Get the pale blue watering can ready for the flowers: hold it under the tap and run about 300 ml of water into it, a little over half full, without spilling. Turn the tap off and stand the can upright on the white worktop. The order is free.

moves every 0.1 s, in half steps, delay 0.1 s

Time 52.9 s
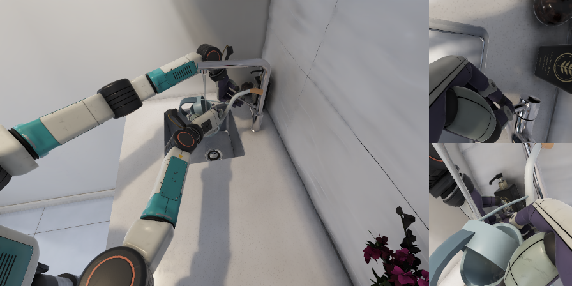C552 R486622383476544587594490531074t515502623i521590622m503592624r487594620l472587605e459597254 L524632409580548464533415459000t523451617i523441622m505448624r488453620l473450606e427595368

hold
hold
hold
hold
hold
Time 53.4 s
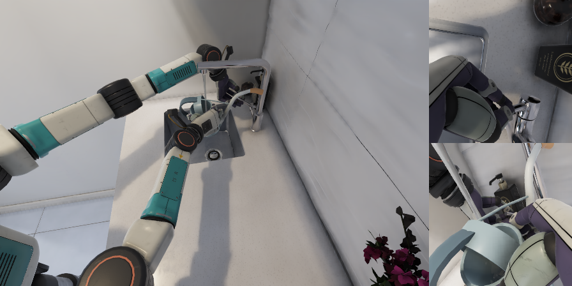C552 R486622383476544586594490531074t515502623i521590622m503592624r487594620l472587605e459597254 L524632409580548464533415459000t523451617i523441622m505448624r488453620l473450606e427595368

hold
hold
hold
hold
hold
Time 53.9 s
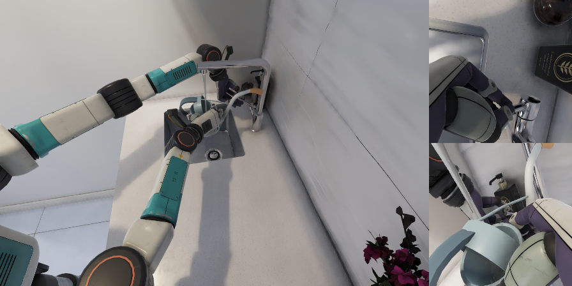C552 R486622383476544586594490531074t515502623i521590622m503592624r487594620l472587605e459597254 L524632409580548464533415459000t523451617i523441622m505448624r488453620l473450606e427595368

hold
hold
hold
hold
hold
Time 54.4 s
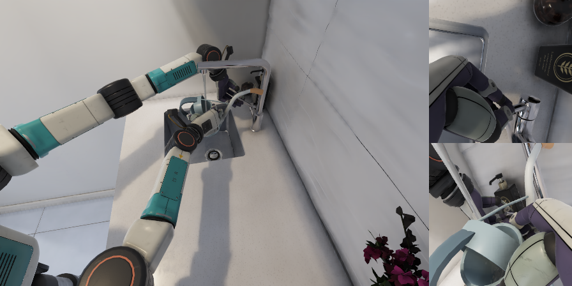C552 R486622383476544586594490531074t515502623i521590622m503592624r487594620l472587605e459597254 L524632409580548464533415459000t523451617i523441622m505448624r488453620l473450606e427595368

hold
hold
L490518493
L475542491
L472562489
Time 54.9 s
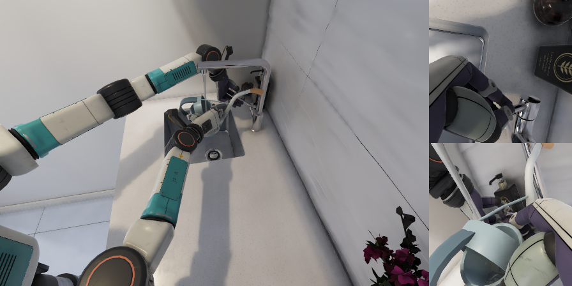C552 R486622382476544587594490531074t515502623i521590622m503592624r487594620l472587605e459597254 L523634409581547465532415458000t525452618i523442622m505450623r488453620l473450606e422599371

Rt501539493m501490500r501496500 L478566490
L488548493t495471482m499513493
L494534490
R501496498 Lt493476485m500500499r500495500l500496501
hold
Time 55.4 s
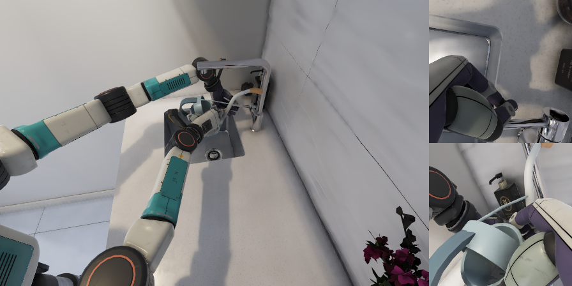C552 R486623383476544586594490531074t514503623i521590622m504593624r487594620l472587605e459597254 L519644409580547464532415459000t529448616i520447621m505462617r488453620l473450606e418604372

hold
L502500492
Rt503539493m500489500r500494501
hold
L499500493t491485490i500516493m500498501
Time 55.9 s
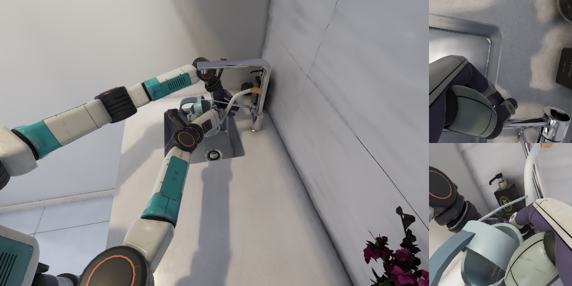C552 R486622383476544586594490531074t514503623i521590622m504593624r487594620l472587605e459597254 L519644409580548464532415459000t529447617i520446621m505459617r488448620l473446607e419604372

Lt490493495i499510496m499496502
Rr500496500 Lt489502500i500505499m499493504
R500496496 L502498492t493508503i502501500m499493504
R508496489500510500500 L504488488t493513504i502497501m499490504r500496500l499496501
R522496480502520501500r500495501 L507478488t492523504i500490502m500485502r500491500l499491501
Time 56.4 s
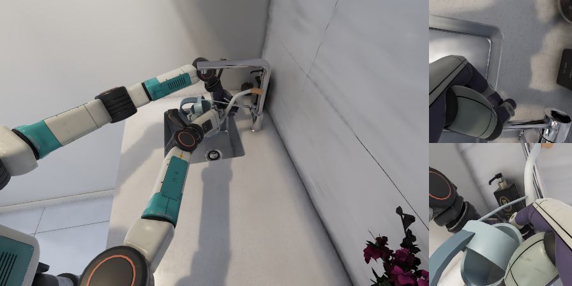C552 R487623382477544587595490530074t514503623i521590622m504593624r487594620l472587605e459598253 L519644409580548464533415459000t528448616i518446621m504452621r488448620l473446607e419604372

R530496473504528502500 L506480489t492529504i499485502m500483501r500480501l500485501
R537498470504534502500 Lt491528505i499486502m500482501r500486500l500489500
R539498469504538502500e496520498 Lt489529506i501490501m500489500r500491499l501494500
R541498465504538502500 Lt487530507r500497499l500494500
R539498464504536502500 Lt484532507i502498501
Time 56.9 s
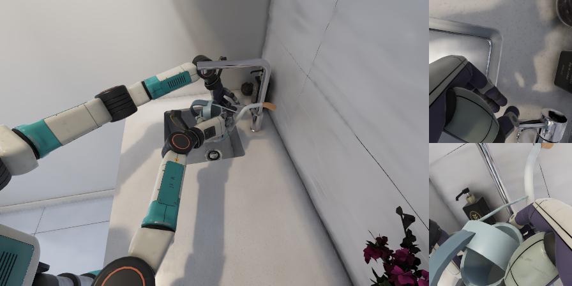C552 R498623376503542591600492500074t514503623i521590622m503593624r487594620l472587605e458605251 L519643410580548465533415459015t527460616i519429623m504430623r487430620l472432608e419603372

R539500462504538505500 L506490480t480530505i501500500r500499500l500496500
R537502456503538506500 L491490495t486511501i501501500
R536504454503536506500e499506497 L470480514t500492500
R531506451505536507500e501504494 L453470516t505486500i501501499
R530504444507536508500e501508494 L442464510t506487500
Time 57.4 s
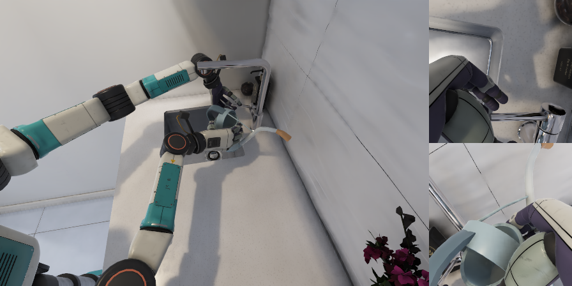C552 R510624364532540586594499465074t514503623i521590622m503593624r487594620l472587605e457608252 L516638410580548464532415459041t510485623i520429624m504429623r487429620l472427608e413603376

R524504442507536508500e500510496 L439464504
R515500447505536507500e498506499 L438464501
R508500447502536508500e496506503 L445470498
R502500449502536505500e495504509 L456476493
R500496450502538505500 L477486492
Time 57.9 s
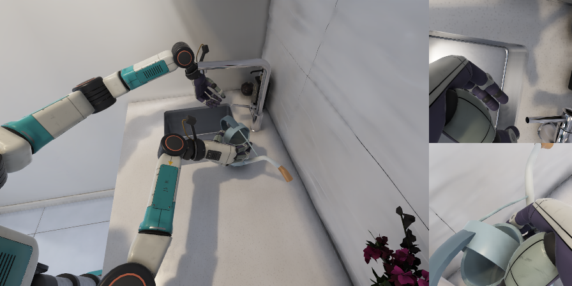C552 R515626349557539572576508435074t514503623i521590622m503593624r487594620l472587605e457610251 L500630411580548464532415459031t515475622i521430623m504429623r487429620l472427608e395601383

R497496451503538506500
R497502451503536506500 L500498500
R494510456502534505500 L497498501
R495520470501524503500
R496528486
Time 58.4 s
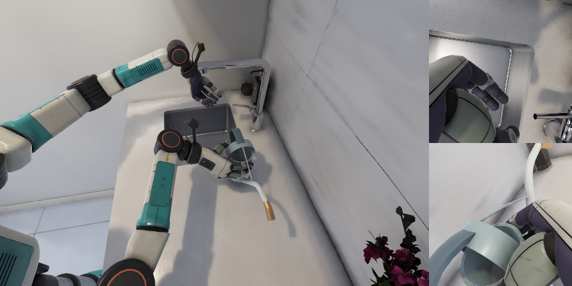C552 R516628335576541551550514414074t514503623i521590622m503593624r487594620l472587605e454612254 L498629410580548464532415459030t515475622i521430623m504429623r487429620l472427608e394601383

R498526495500502500500 L500498500
R499520497
hold
R497500501499500502500
R497498501
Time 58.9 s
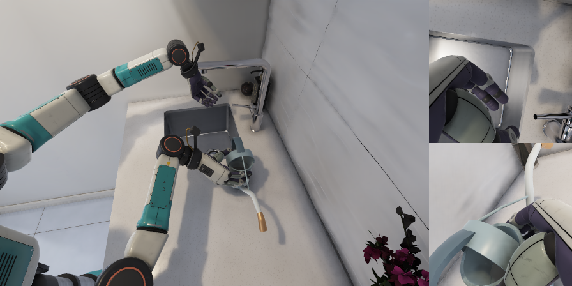C552 R516633334577541549548514413074t515503623i521590622m503593624r487594620l472587605e453615254 L498629410580548464532415459030t515475622i521430623m504429623r487429620l472427608e394601383

hold
R497500501t502530496i500484501m500492500r500497500
Rt501510500i500495501m500497500r500499500e502494501
Rt500499500i500501500m500501500r500501500
Rl500501500
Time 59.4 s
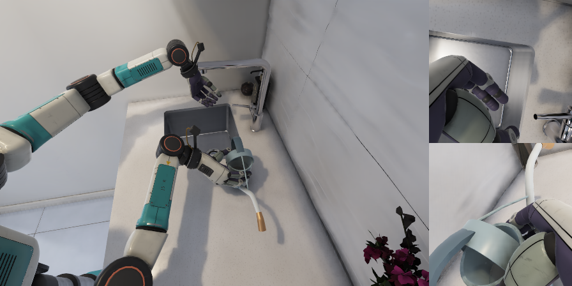C552 R516634334577542549547514413076t515502623i521592622m504593624r487594620l472587605e453614254 L498629410580548464532415459030t515475622i521430623m504429623r487429620l472427608e394601383

Rt499500500i500499500m500501500r500501500
Rt499500500i500499500m500501500r500502500l500502499
Rt500499500i500502500m500503500r500503500l500503499
Rt500495500i500506499m500508500r500508500l500507497
Rt500492499i500510497m500509499l500510495
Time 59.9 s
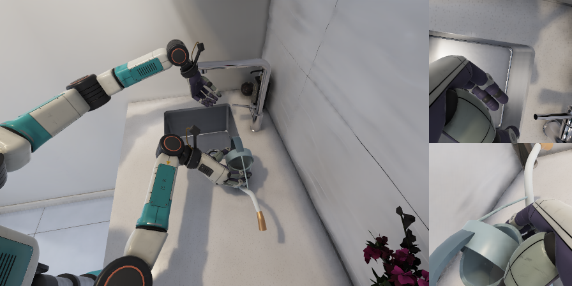C552 R516634334577542549547514413081t515498622i521594622m503595624r487597620l472590604e453614255 L498629410580548464532415459030t515475622i521430623m504429623r487429620l472427608e394601383

Rt500491499i500510497m500508499r501506499l500510495
Rt500495499i500506498r501503499l499507496
Rt500498500i500502499
R497498496
R483494489r500501500
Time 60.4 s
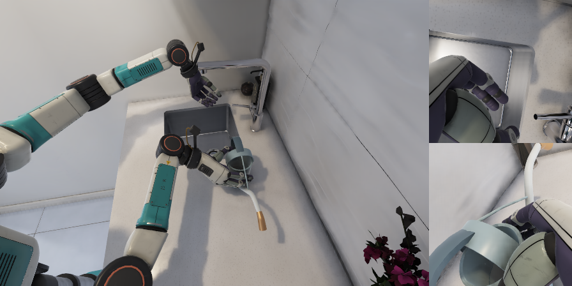C552 R516634334577542549547514413093t515490622i521604619m503605623r488605619l472601599e453614254 L498629410580548464532415459030t515475622i521430623m504429623r487429620l472427608e394601383

R464490478
R446486469
R437484466500502500500e512514473
R438484476500508500500e502506492
R448484488498510499500
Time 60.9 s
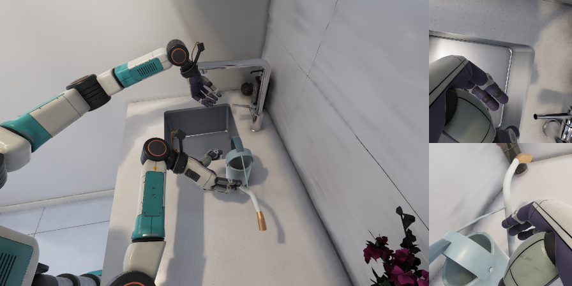C552 R503630327577542548546514413093t515490622i521604619m503605623r488606619l471601599e456618248 L498629410580548464532415459030t515475622i521430623m504429623r487429620l472427608e394601383

R468490496498508499500
R489496499
hold
hold
hold
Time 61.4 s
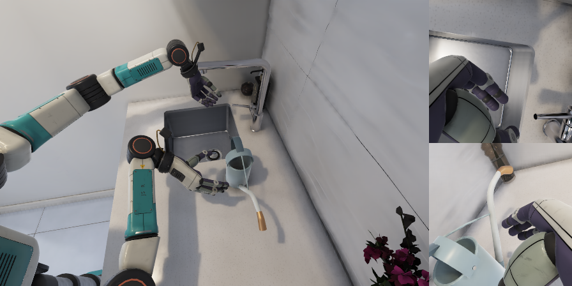C552 R498629326579542544542513410093t515490622i521604619m503605623r488606619l471601599e454618250 L498629410580548464532415459030t515475622i521430623m504429623r487429620l472427608e394601383

hold
R500500500
R499500502
R499500502
hold
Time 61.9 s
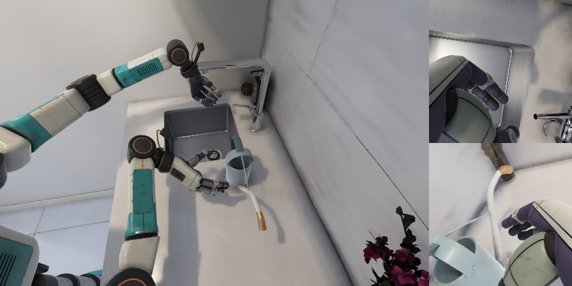C552 R498629327579542544542513410093t515490622i521604619m503605623r488606619l471601599e454618250 L498629410580548464532415459030t515475622i521430623m504429623r487429620l472427608e394601383

hold
hold
hold
hold
hold
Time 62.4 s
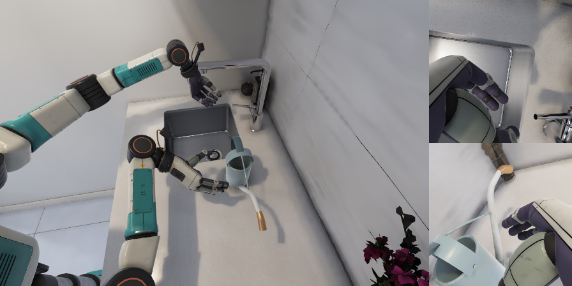C552 R498629327579542544542513410093t515490622i521604619m503605623r488606619l471601599e454618250 L498629410580548464532415459030t515475622i521430623m504429623r487429620l472427608e394601383

hold
hold
hold
hold
hold
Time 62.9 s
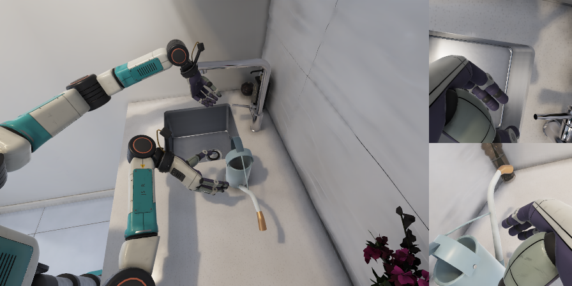C552 R498629327579542544542513410093t515490622i521604619m503605623r488606619l471601599e454618250 L498629410580548464532415459030t515475622i521430623m504429623r487429620l472427608e394601383

hold
hold
hold
hold
hold
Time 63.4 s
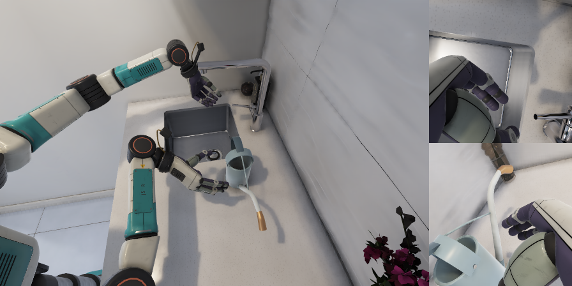C552 R498629327579542544542513410093t515490622i521604619m503605623r488606619l471601599e454618250 L498629410580548464532415459030t515475622i521430623m504429623r487429620l472427608e394601383

done
